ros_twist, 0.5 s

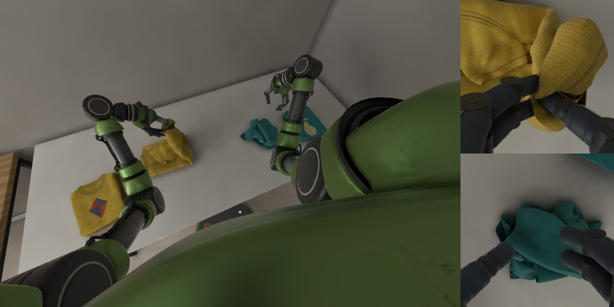R 514 -442 173, 0 1 -100, -86 -51 0, 40, tips 0 -29 145, 12 28 147, -12 28 147. L 556 102 190, 0 -25 -97, 2 -97 25, 0, tips 0 11 145, 12 -4 146, -12 -3 146. Base. Camera 91 -25 764, 39 -17 -90, -39 -92 0

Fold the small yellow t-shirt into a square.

right_twist: {linear: {x: 0.000, y: 0.001, z: 0.000}, angular: {x: 0.00, y: 0.00, z: 0.00}}
right_gripper: {position: 0.040}
right_thumb: {thumb_x: 0.000, thumb_y: 0.000, thumb_z: 0.000}
right_index: {index_x: 0.000, index_y: 0.000, index_z: 0.000}
right_middle: {middle_x: 0.000, middle_y: 0.000, middle_z: 0.000}
left_twist: {linear: {x: -0.001, y: 0.087, z: -0.057}, angular: {x: -0.11, y: 0.01, z: -0.01}}
left_gripper: {position: 0.000}
left_thumb: {thumb_x: 0.000, thumb_y: 0.000, thumb_z: 0.000}
left_index: {index_x: 0.000, index_y: 0.000, index_z: 0.000}
left_middle: {middle_x: 0.000, middle_y: 0.000, middle_z: 0.000}
cmd_vel: {linear: {x: 0.000, y: 0.000}, angular: {z: 0.000}}
